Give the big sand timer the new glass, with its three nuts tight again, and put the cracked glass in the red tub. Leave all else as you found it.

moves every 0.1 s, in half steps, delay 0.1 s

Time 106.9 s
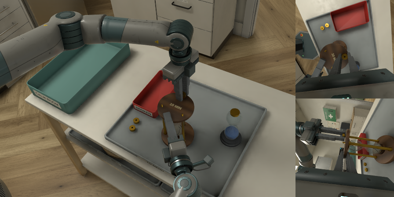C549 R498710410480500598500600500010e469714270 L512708428500600500557500582023e428637440

L500496496500346500500
L499496497500346500500
L501496498500346500500
L501496498500346500500
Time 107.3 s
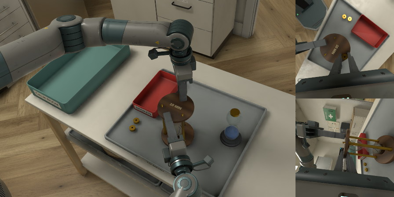C549 R498710410480500598500600500010e469714270 L512708428500600500476500597023e428639439

L499496497500346500500
L499496497500346500500
L499496497500346500500e505528487
L499496497500346500500
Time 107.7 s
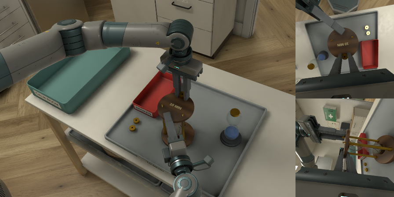C549 R498710410480500598500600500010e469714270 L513708428500600500411500546023e428642438

L499496497500346500500
L499496497500346500500
L499496497500346500500
L499496497500354500500
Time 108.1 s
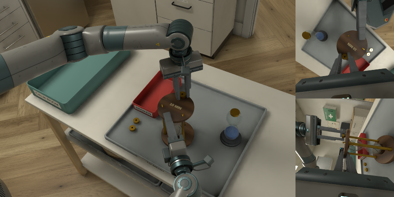C549 R498710410480500598500600500010e469714270 L513707428500600500407500464023e428647436

L499496497500392500500
hold
hold
hold
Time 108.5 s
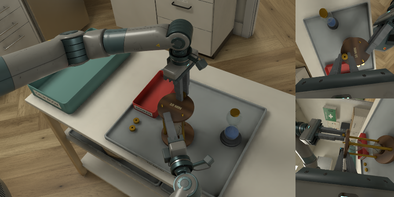C549 R498710410480500598500600500010e469714270 L513707428500600500440500420023e428650435

hold
hold
L499496497500500500512
hold
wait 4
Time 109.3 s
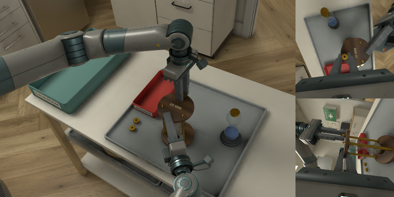C549 R498710410480500598500600500010e469714270 L513707428500600500441500419023e428650435

L499498497500508500500
L499498497500546500500
L499498497500592500500
L499498497500628500500
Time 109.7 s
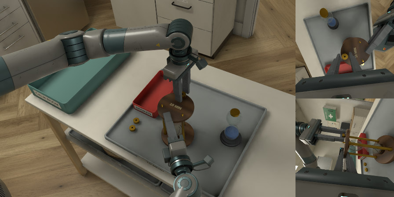C549 R498710410480500598500600500010e469714270 L513707428500600500436500423035e428650435

L499498497502644501500
L499498497501650498500
L499498497501652498500
L499496497500654500500
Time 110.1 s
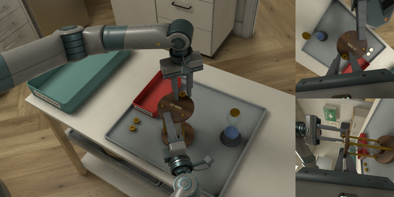C549 R498710410480500598500600500010e469714270 L513707428500600500401500485035e428646436

L499498497500654500500
L499498497500654500500
L499498497500654500500
L499498497500654500500
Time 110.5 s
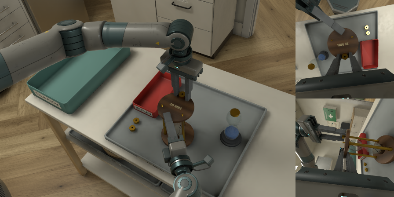C549 R498710410480500598500600500010e469714270 L513707428500600500423500564035e428642438

L499496497500654500500
L501496498500654500500
L499498497500654500500
L499498497500652500500
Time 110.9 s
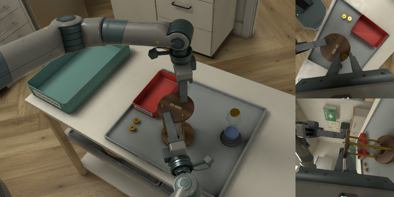C549 R498710410480500598500600500010e469714270 L513707428500600500497500600035e428639439

L499498497500652500500
L499498497500654500500
L499498497500654500500
L501496498500654500500
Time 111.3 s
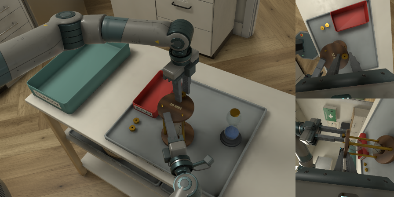C549 R498710410480500598500600500010e469714270 L513707428500600500573500569035e428636439

L499496497500654500500
L499498497500654500500
L499498497500654500500
L499498497500654500500
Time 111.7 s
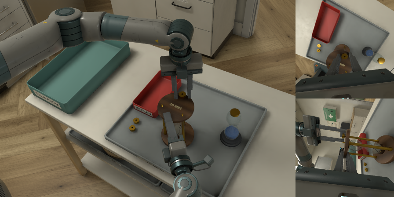C549 R498710410480500598500600500010e469714270 L513707428500600500600500491035e428634440

L499496497500654500500
L499498497500654500500
L499498497500646500500
L499498497500606500500
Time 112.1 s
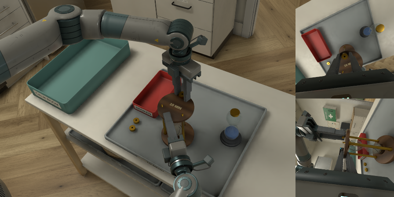C549 R498710410480500598500600500010e469714270 L513707428500600500559500419035e428632440

L499498497502560501481
hold
hold
L499496497500502500500
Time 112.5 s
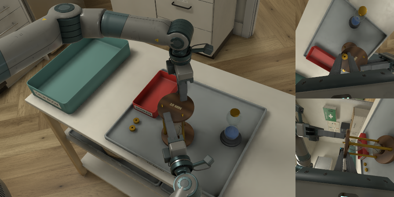C549 R498710410480500598500600500010e469714270 L513707428500600500517500401024e429631440

L499496497500494500500
L499496497500454500500
L499496497500408500500
L499496497500372500500
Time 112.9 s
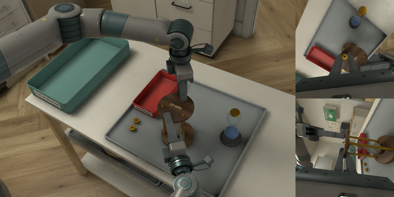C549 R498710410480500598500600500010e469714270 L513707428500600500522500402023e429631440

L499496497500356500500
L499496497500350500500
L499496497500346500500
L499496497500346500500
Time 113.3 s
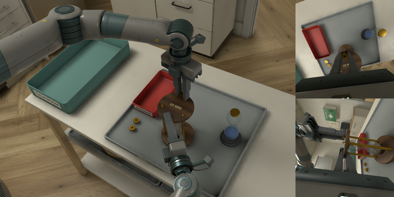C549 R498710410480500598500600500010e469714270 L513707428500600500582500442023e428632440

L499496497500346500500
L499496497500346500500
L499496497500346500500
L499496497500346500500
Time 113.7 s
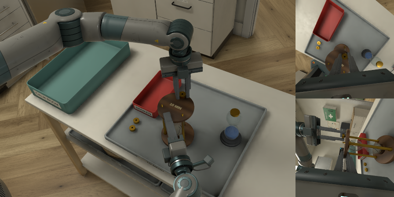C549 R498710410480500598500600500010e469714270 L513707428500600500597500523023e428634440

L499494497500346500500
L499494497500346500500
L499494497500346500500
L499494497500346500500
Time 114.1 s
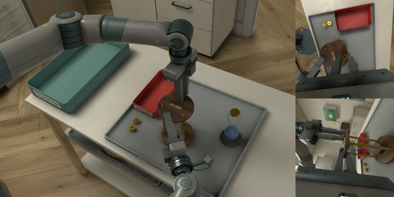C549 R498710410480500598500600500010e469714270 L513707428500600500548500588023e428637439

L499494497500346500500
L499494497500346500500
L499494497500346500500
L499494497500346500500
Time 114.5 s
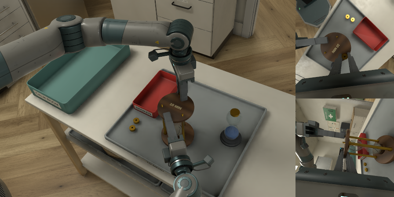C549 R498710410480500598500600500010e469714270 L513707428500600500466500594023e428640439

L499494497500346500500
L500494496500346500500
L500494496500346500500
L500494496500346500500e506530485
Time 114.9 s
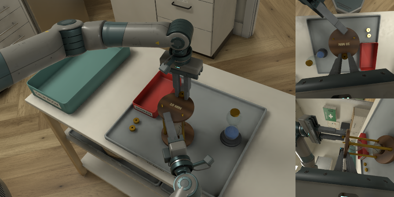C549 R498710410480500598500600500010e469714270 L513707428500600500407500537023e428643438

L500494496500346500500
L499494497500346500500
L499492497500354500500
L499490497500394500500
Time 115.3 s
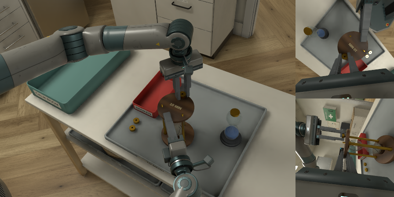C549 R498710410480500598500600500010e469714270 L513707428500600500411500455023e428647436

L499490497500438500500
hold
L499496497
hold
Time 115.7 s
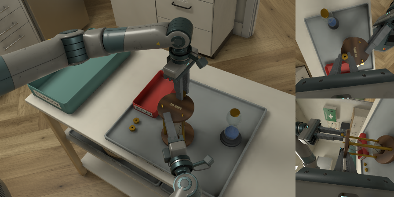C549 R498710410480500598500600500010e469714270 L513706428500600500441500419023e428649435

hold
hold
L499486497500502500500
L495474496500506500500
L473464492500518500500
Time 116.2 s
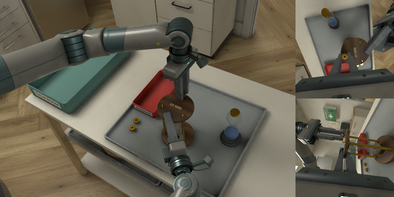C549 R498710410480500598500600500010e469714270 L513706428500600500442500419023e428649435

L446462486500534500500
L408470478500548500500
L377482468500556500500
L355492464499558502500
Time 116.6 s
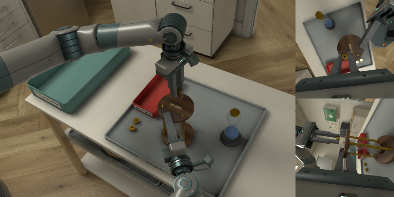C549 R498710410480500598500600500010e469714270 L506700426500600500430501428023e423648439

L345498462499560502500e376490551
L343506462499562502500e373478548
R499498497 L346520460499564504500e375478540
R499490497 L360550464497572503500
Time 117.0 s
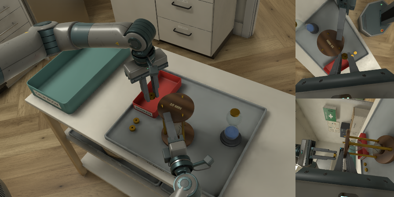C549 R498710410480500598500600500010e469714270 L483700421501600501411502455023e403647447

R499482497 L382584468499578504500
R499468497 L417616477499580502500
R501458498 L448636484499578502500
R501454498 L474648490500574500500
